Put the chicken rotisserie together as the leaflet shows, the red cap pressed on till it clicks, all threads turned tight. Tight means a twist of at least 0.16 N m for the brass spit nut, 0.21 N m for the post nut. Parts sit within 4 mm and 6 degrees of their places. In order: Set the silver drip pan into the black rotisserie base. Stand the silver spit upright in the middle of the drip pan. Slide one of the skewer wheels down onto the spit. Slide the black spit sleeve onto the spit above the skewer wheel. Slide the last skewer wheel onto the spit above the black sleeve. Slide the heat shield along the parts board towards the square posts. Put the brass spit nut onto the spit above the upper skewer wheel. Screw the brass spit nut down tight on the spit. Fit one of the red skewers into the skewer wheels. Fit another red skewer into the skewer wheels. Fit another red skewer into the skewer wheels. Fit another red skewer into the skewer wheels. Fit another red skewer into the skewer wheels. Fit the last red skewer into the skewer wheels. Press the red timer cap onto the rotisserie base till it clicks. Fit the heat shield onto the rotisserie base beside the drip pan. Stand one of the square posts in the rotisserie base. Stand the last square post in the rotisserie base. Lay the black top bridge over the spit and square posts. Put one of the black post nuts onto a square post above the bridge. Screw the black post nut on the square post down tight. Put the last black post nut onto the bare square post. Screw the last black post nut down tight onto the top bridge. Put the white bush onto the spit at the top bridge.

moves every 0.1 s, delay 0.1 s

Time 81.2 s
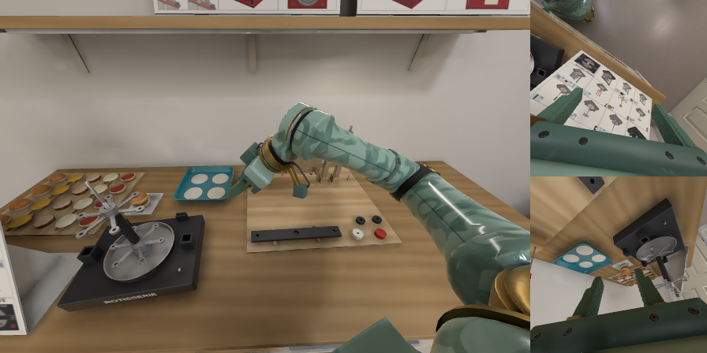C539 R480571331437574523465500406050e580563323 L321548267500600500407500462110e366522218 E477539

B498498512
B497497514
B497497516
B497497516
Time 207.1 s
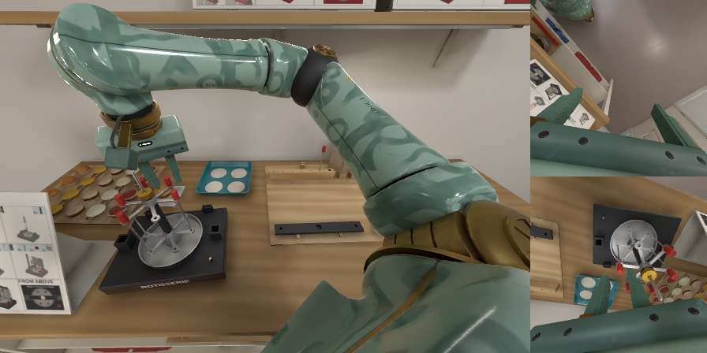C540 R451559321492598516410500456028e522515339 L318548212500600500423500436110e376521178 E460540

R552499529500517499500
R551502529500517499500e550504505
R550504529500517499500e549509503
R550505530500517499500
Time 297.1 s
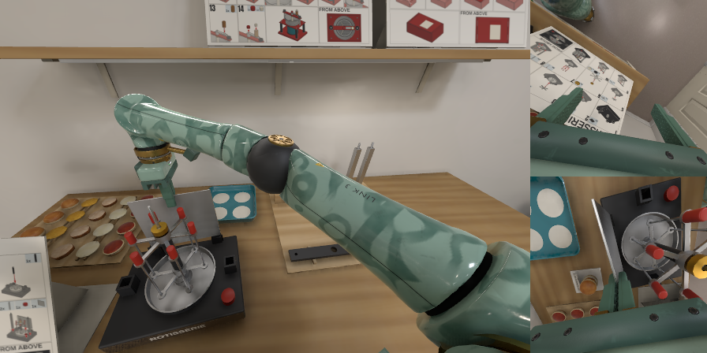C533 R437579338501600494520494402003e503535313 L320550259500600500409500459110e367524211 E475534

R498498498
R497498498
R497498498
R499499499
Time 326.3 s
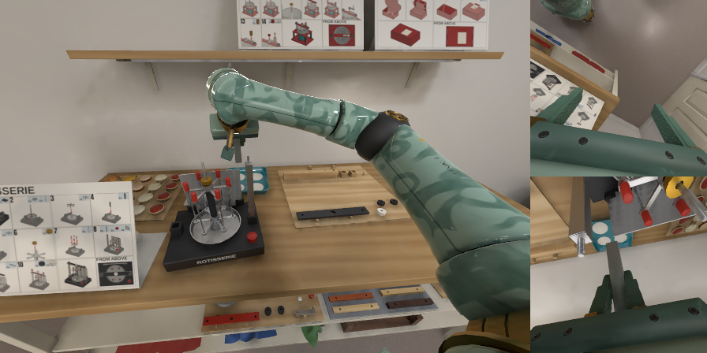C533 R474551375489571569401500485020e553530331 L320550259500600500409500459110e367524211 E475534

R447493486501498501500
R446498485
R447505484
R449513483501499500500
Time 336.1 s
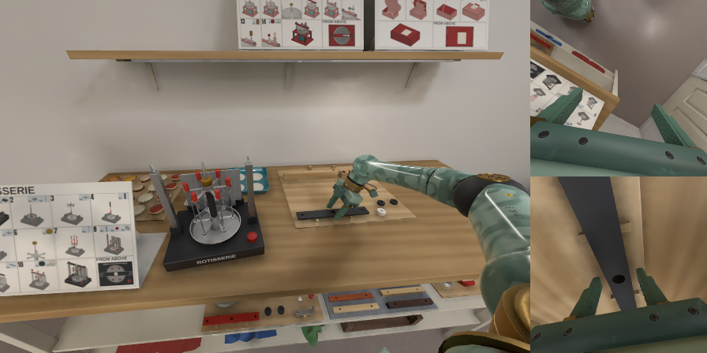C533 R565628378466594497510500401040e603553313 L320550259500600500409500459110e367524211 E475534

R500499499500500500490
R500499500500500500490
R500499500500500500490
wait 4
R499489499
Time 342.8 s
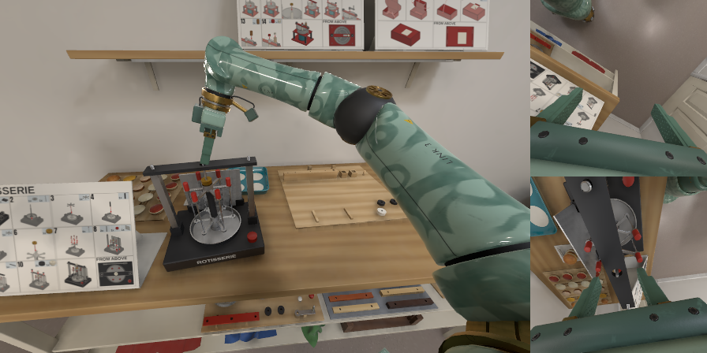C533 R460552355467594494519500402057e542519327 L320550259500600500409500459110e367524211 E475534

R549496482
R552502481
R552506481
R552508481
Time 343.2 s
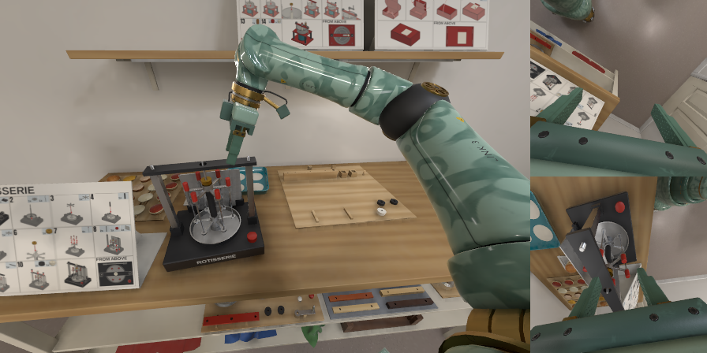C533 R479550348466594495518501402057e563519327 L320550259500600500409500459110e367524211 E475534

R550508483
R546508485
R537506488
R527504491
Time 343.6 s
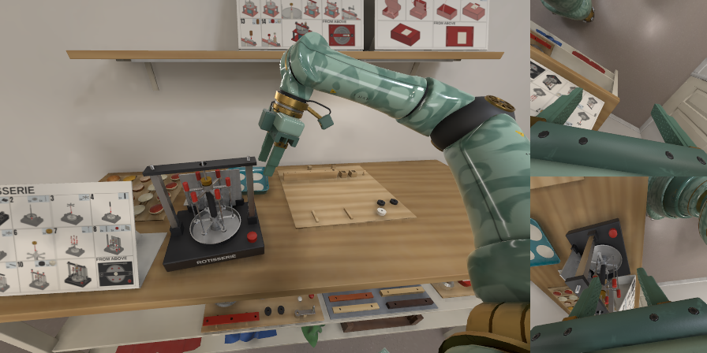C533 R500553341466594495518501402057e585523322 L320550259500600500409500459110e367524211 E475534

R516502495
hold
R501500499
hold
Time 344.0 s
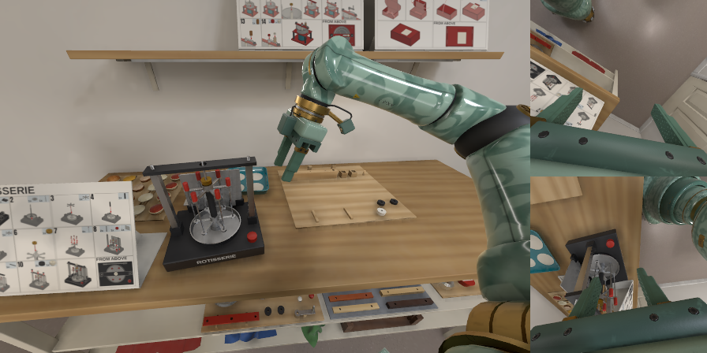C533 R508554338466594494519501402057e592525319 L320550259500600500409500459110e367524211 E475534

hold
R501498500 L501497499
R501492499e499494500 L501491499e501491499
R501484499e499488499 L500484499e503483499
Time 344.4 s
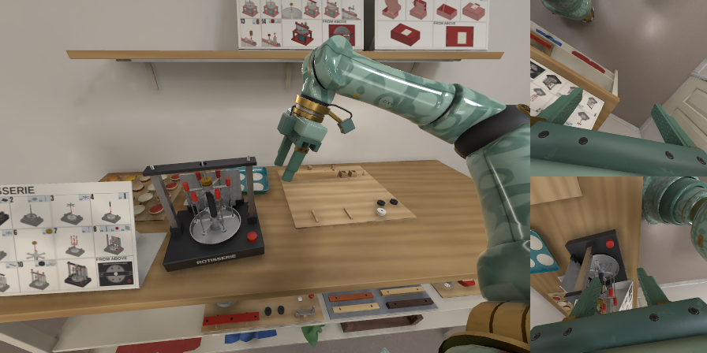C533 R508554338467594494519500402057e592525319 L320549259500600500409500459110e367524211 E475534

R501477499e498483499 L501477499e503476501
R501473499e497482500 L501473498e504473503
R500471499e496479499 L500471500e504472504
R500475500e497479499 L500474500e504474503
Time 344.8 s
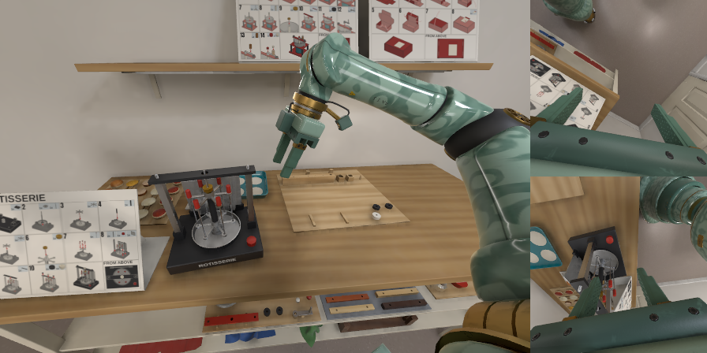C533 R507553340467594494519500402057e590528321 L319548262500600500409500459110e367523215 E475534

R500478500e498480499 L500477500e503477502
R500478500e498480499 L500478500e503477502
R500478500e498480499 L500478500e502477502
R500479500e499481499 L500480500e502479501
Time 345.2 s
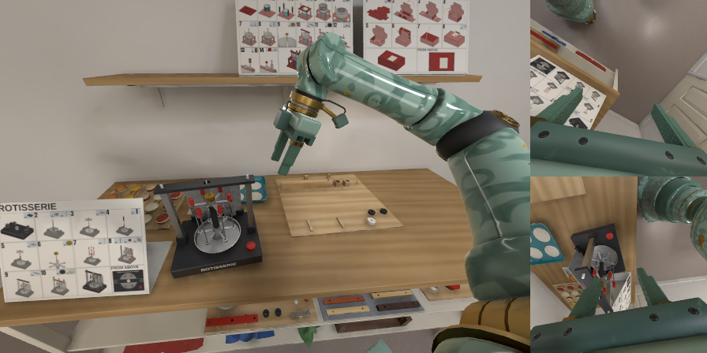C533 R506553343467594494519500402057e588529323 L318548264500600500409500459110e367523218 E475534

R500484500e500483499 L500484500e501482499
R500492500e499491500 L500491500
hold
hold
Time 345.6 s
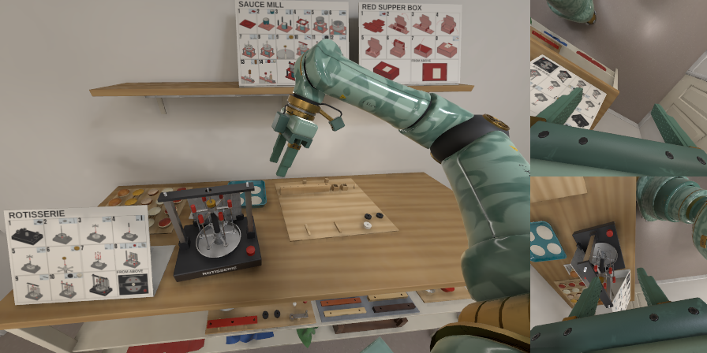C533 R505555344467594494519500402057e587529324 L317550265500600500409500459110e367522220 E475534

hold
hold
hold
B501499500
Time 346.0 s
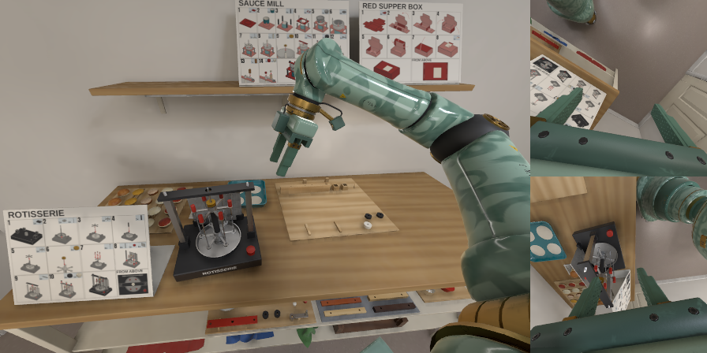C533 R505554344467594494519500402057e587529324 L318550265500600500409500459110e367522220 E475534

B504497500
B509493500
B514489500
B518486500
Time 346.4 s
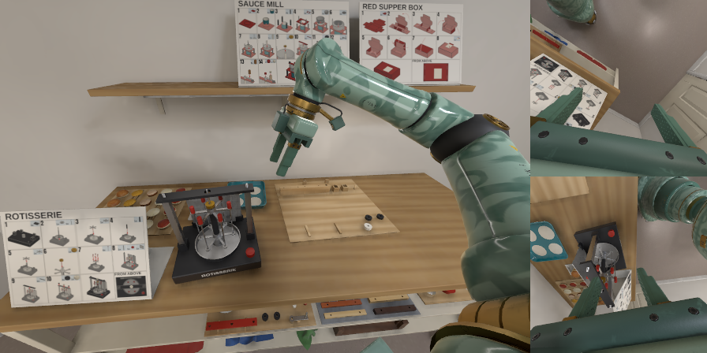C533 R505554344467594494519500402057e587529323 L318550265500600500409500459110e367522219 E475534

B521484500
B523482500
B525480500
B526479499
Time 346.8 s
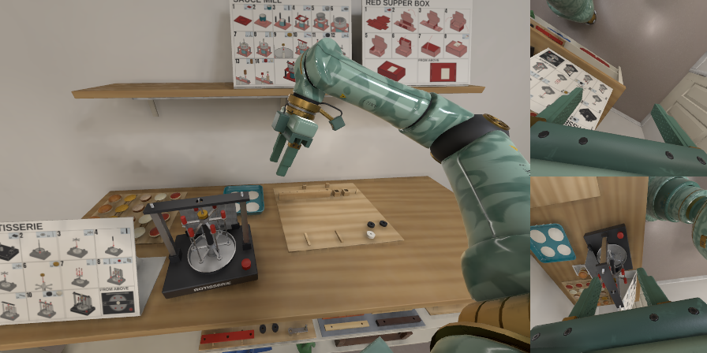C533 R505554344467594494519500402057e587529322 L318550265500600500409500459110e367522218 E475534

B527479499
B527480500
L500500500 B525481500
B523482500
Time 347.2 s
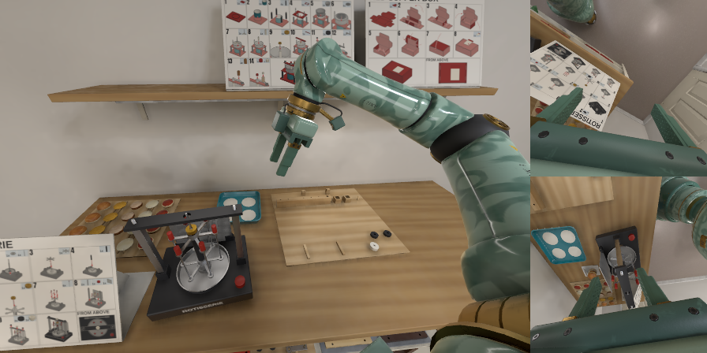C533 R505554344467594494519500402057e586529322 L317549265500600500409500459110e367522218 E475534

B521484500
B517486500
B513489499
B509493499
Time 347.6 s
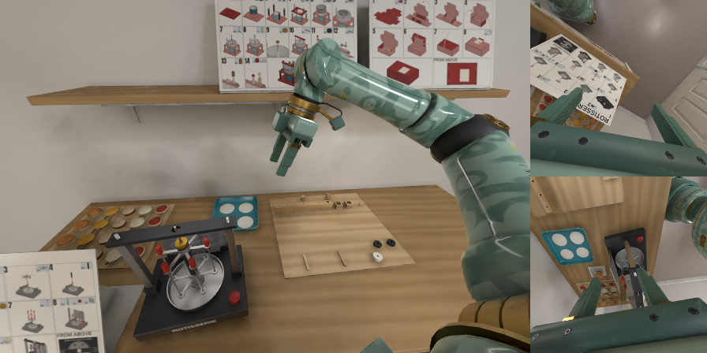C533 R505555344467594494519500402057e587529322 L318550265500600500409500459110e367522218 E475534

B505496500
hold
hold
hold
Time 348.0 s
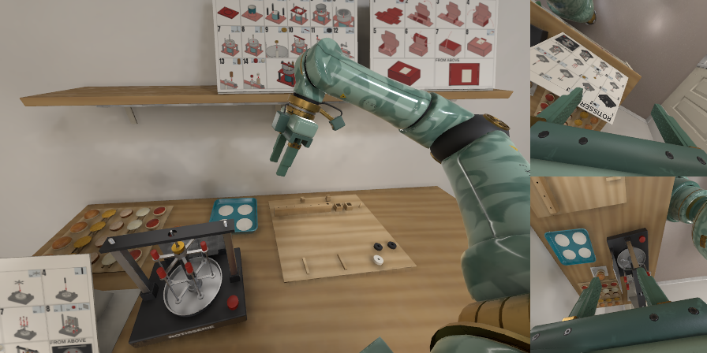C533 R505554344467594494519500402057e587529324 L318550265500600500409500459110e368522220 E475534

hold
hold
R511502502500501500500
R524506503500502500500
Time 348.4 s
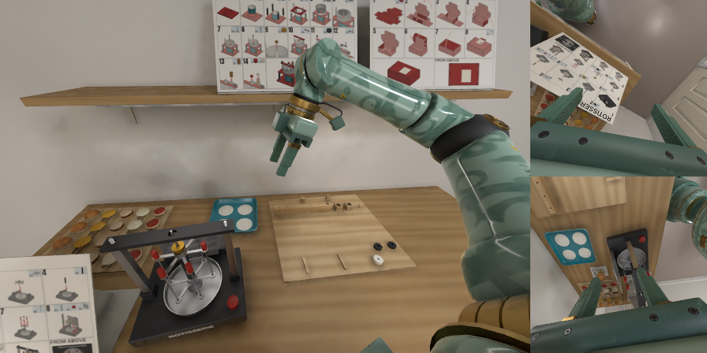C533 R506554344467594494519500402057e587529323 L318550265500600500409500459110e367522220 E475534

R536512505500507499500
R544518507500513497500
R547522508500516496500
R546524508500517496500
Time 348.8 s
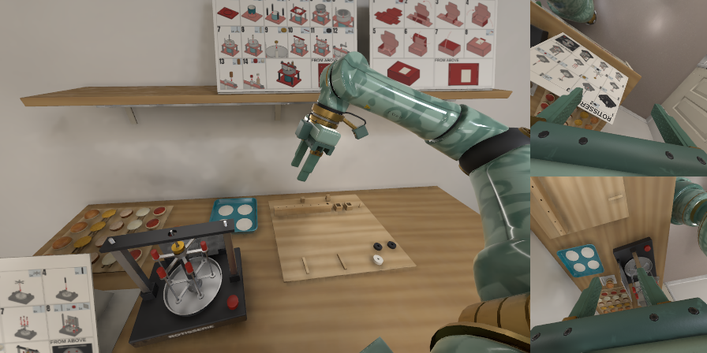C533 R521561347468595498505500400057e598533318 L318550265500600500409500459110e367522220 E475534

R545526508500517496500
R544527507500518496492
R544527507499518496500
R544528507499517496500
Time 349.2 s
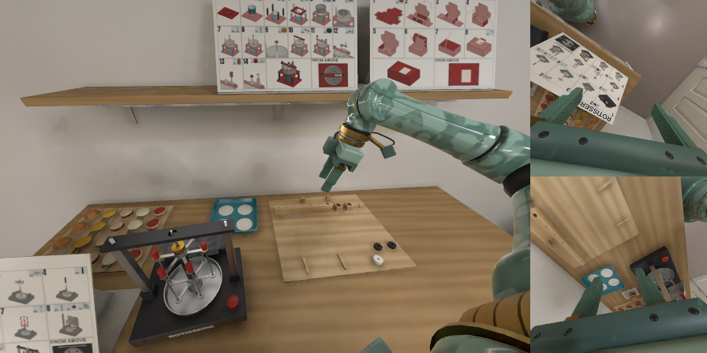C533 R541572350474596506479500402049e610538307 L318550265500600500409500459110e367522220 E475534

R543529507499517496500
R542530507499517496500
R542530507498518496500
R542530506498518496500
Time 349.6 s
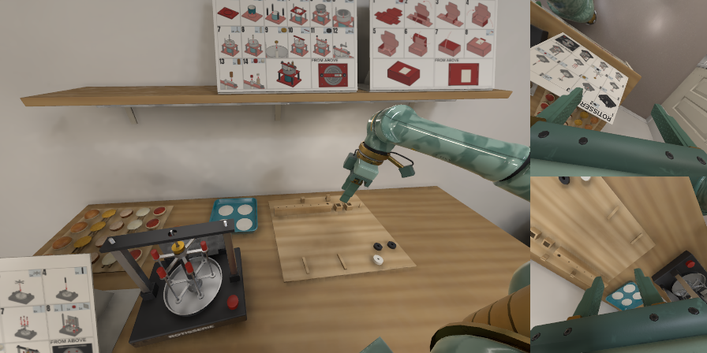C533 R559585353481598510455500411049e618542296 L318550265500600500409500459110e367522220 E475534

R542530506498517497500
R542531506498517497500
R541532505498517497500
R540532505498518497500
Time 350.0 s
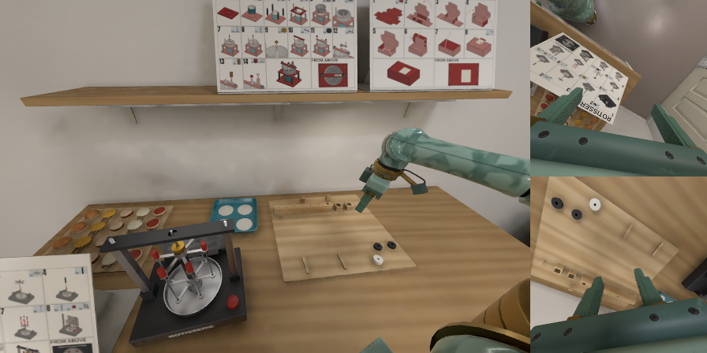C533 R577599356488599510433499426049e622543289 L318550265500600500409500459110e367522220 E475534

R540532505498518497500
R540532505498517497500
R539533505497517498500
R539533505497517498500
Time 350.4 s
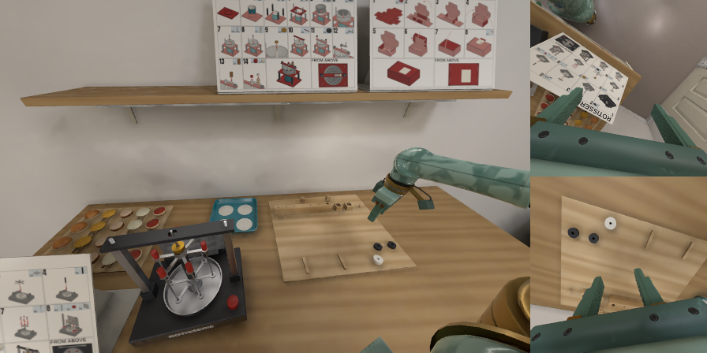C533 R595613358494599508416500446049e623543287 L318550265500600500409500459110e367522220 E475534

R538534505497517498500
R537534505497518498500
R536535504497518498500
R535536504497517499500
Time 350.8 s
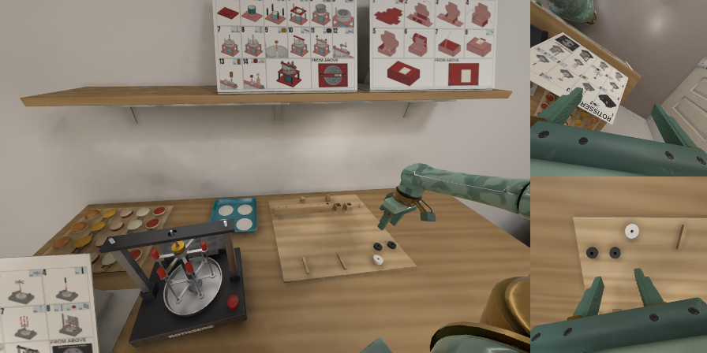C533 R611628360498600504405499470049e622545290 L318550265500600500409500459110e367522220 E475534

R531534504498514499500
R526530504499511499500
R519523503499506499500
R512516502500502500500e491506512
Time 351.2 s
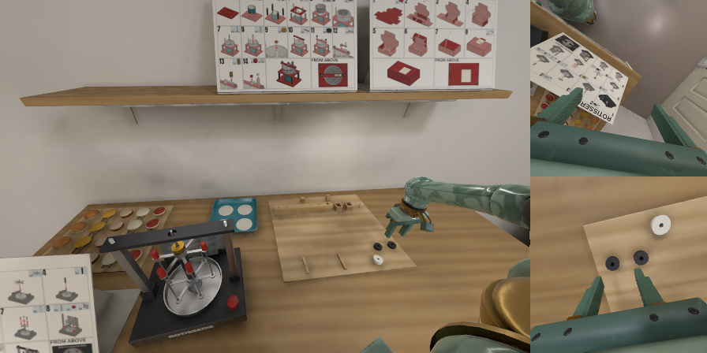C533 R624642361500600500401500489049e617550298 L318550265500600500409500459110e367522220 E475534

R506508501
hold
R500500500
hold
R500501500
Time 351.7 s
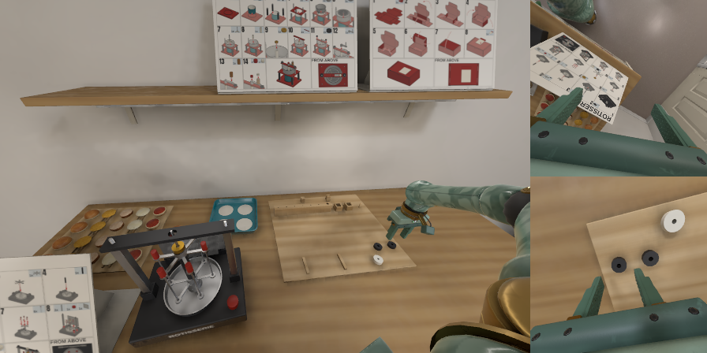C533 R626645362500600500401500490049e615552301 L318550265500600500409500459110e367522220 E475534

R499509498
R499517497
R499521497
R500521497
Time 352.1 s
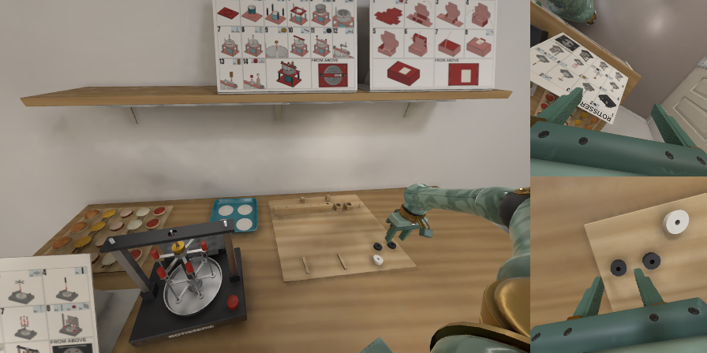C533 R626649361500600500401500489049e613553302 L318550265500600500409500459110e367522220 E475534

R500518498
R500514499
R500508500
hold
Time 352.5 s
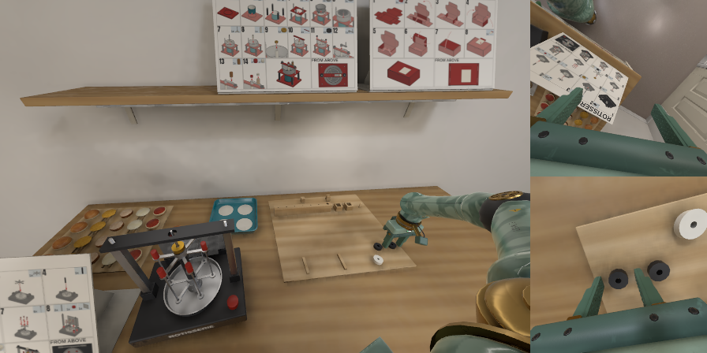C533 R626657360500600500401500489049e610558305 L318550265500600500409500459110e367522220 E475534

hold
R500499500500500500460
R500499499500500500460
R500499500500500500460
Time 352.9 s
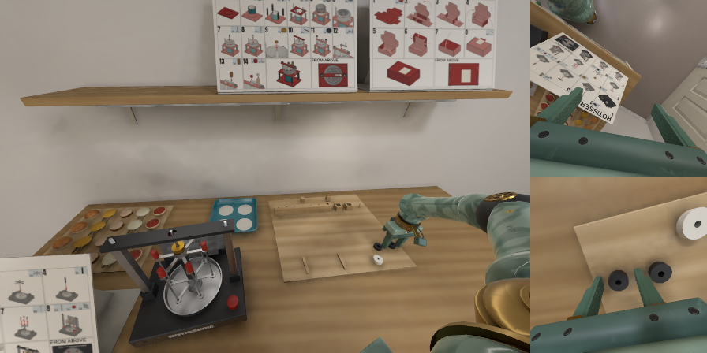C533 R626658360500600500401500490045e610559305 L318550265500600500409500459110e367522220 E475534

R501500500500500500490
R500500500500500500490
R500500499500500500490
hold
hold
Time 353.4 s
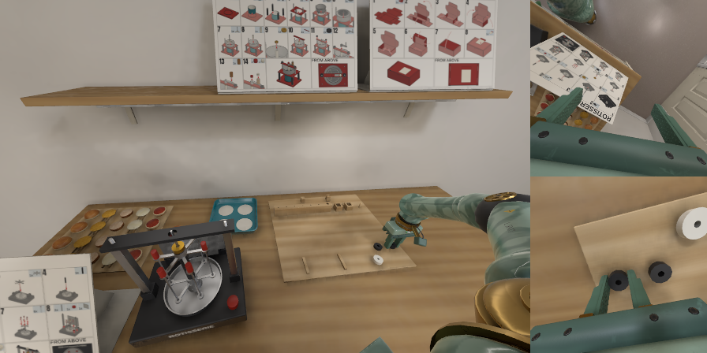C533 R626658360500600500401500489029e610559305 L318550265500600500409500459110e367522220 E475534

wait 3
R499489500
R496478499500499500500
R485472496500495500500
R474471493500489500500
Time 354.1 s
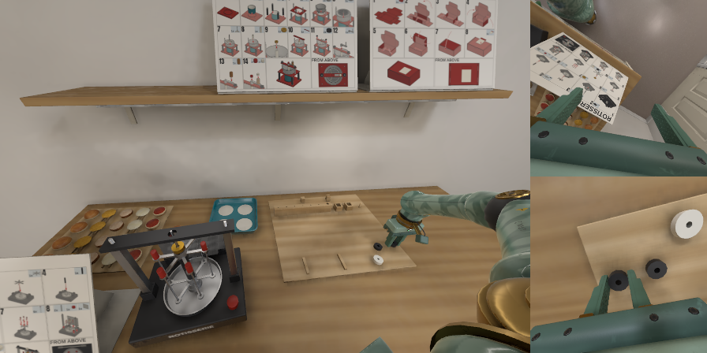C533 R625654360500600500401500489029e612555303 L318550265500600500409500459110e367522220 E475534

R468472493499479500500
R468475493499470500500
R468477493499466501500
R468477492499466501500
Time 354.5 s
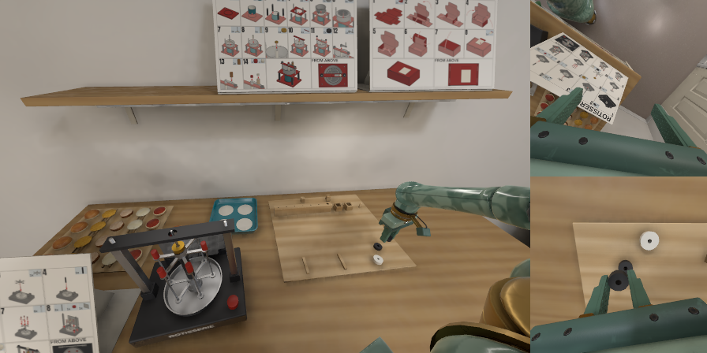C533 R613642358500600501408501461029e618548296 L318550265500600500409500459110e367522220 E475534

R468478492500467500500
R467478492500467500500
R467479492499466501500
R467479492499466501500
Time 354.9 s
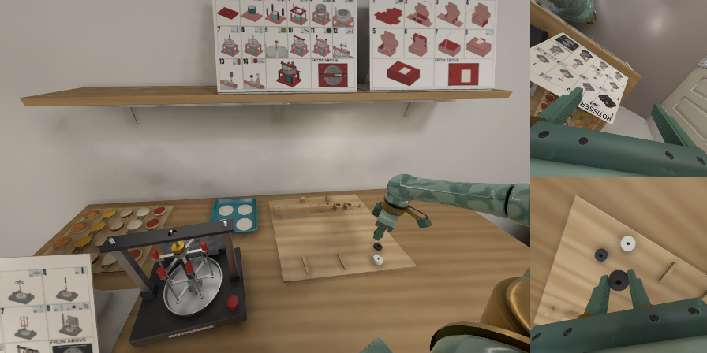C533 R599632355500600501438501421029e621546292 L318550265500600500409500459110e367522220 E475534

R467480492500467500500
R467480492500467500500
R467480492500467500500
R467480492499467500500
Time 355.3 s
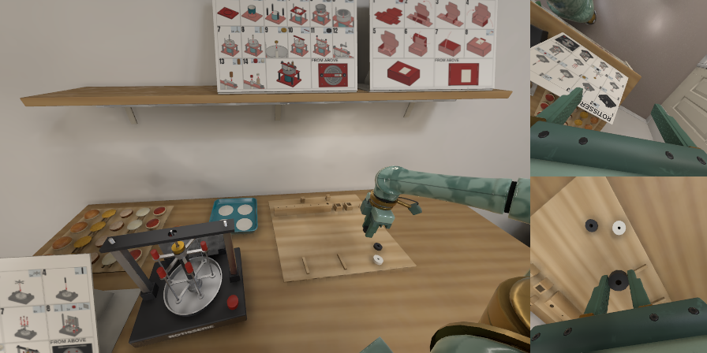C533 R585623351500600501485501401029e621545292 L318550265500600500409500459110e367522220 E475534

R466480492499467500500
R466481492500467501500
R467481492500467501500
R466481491500466500500
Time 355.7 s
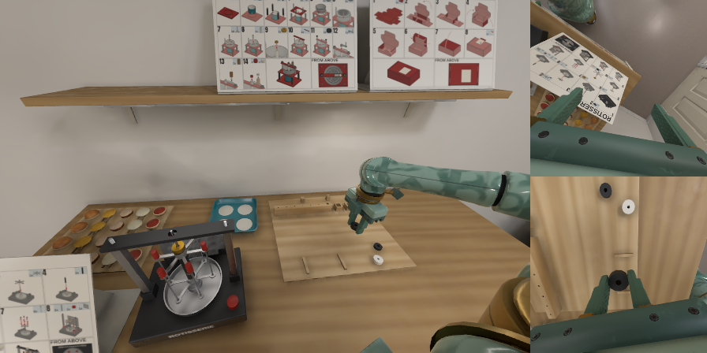C533 R570614348500600500534501406029e619545295 L318550265500600500409500459110e367522220 E475534

R466481492500467500500e489497517
R466481492499467500500e487495519
R466481492499467500500
R466482491500467500500
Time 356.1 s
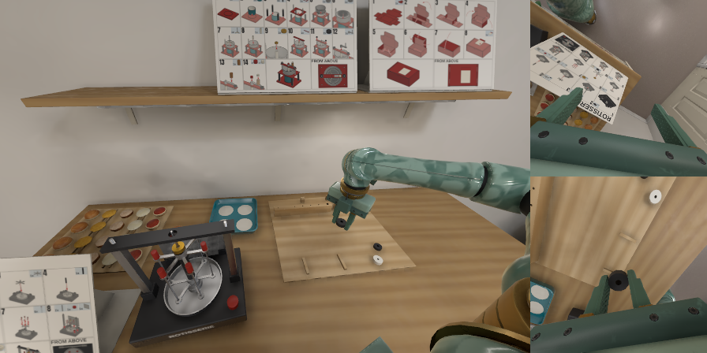C533 R556607345500600500575500434029e614544302 L317550265500600500409500459110e367522220 E475534

R466482492500467501500
R466482492500466501500
R466482491500466500500
R466483491500467500500
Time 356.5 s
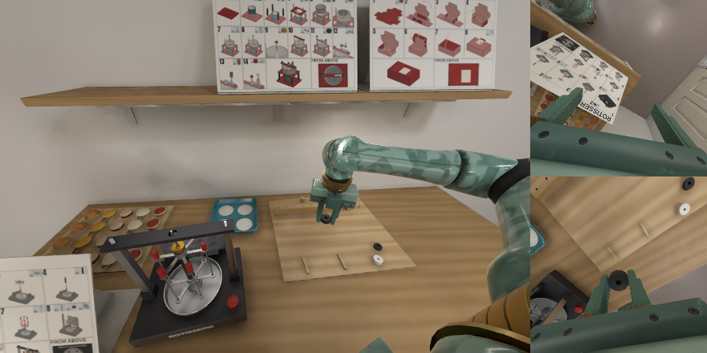C533 R541599341500600500598500479029e607543311 L318550265500600500409500459110e367522220 E475534

R465483492500467500500e476492520
R465483492499467501500
R466483492499467500500
R466483491500467500500
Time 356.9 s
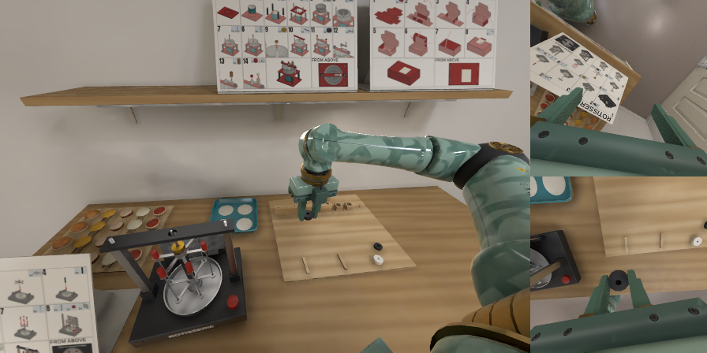C533 R526591338500600500596500529029e596540319 L318549265500600500409500459110e367522220 E475534

R465483491500467501500
R465484492500467501500
R465485492500467500500
R465485491500467500500
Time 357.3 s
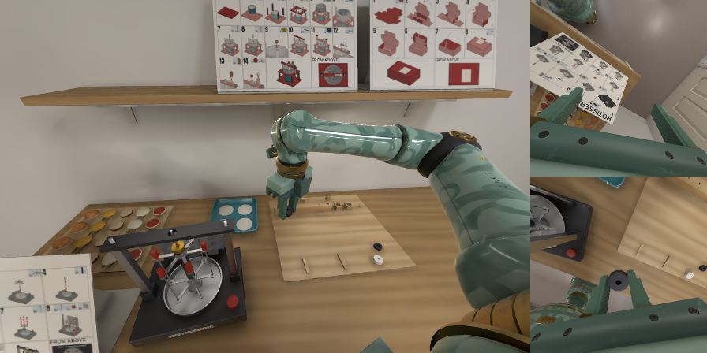C533 R511584334500600499570500571029e583538327 L318549265500600500409500459110e367522220 E475534

R465485491500467501500
R465486492500467501500
R464487492500467501500
R464488491500467500500
